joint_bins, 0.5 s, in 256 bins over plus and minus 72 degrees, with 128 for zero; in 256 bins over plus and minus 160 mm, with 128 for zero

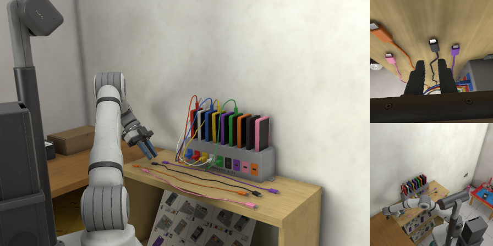R joints -66 42 77 -31 91 -37, 384 446 42, 29 -61 -74, 93 37 6, 19. Torso joints 316. Camera -184 -921 532, 45 86 -24, 88 -47 -4

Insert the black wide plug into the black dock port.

131 114 144 133 130 163 51 128
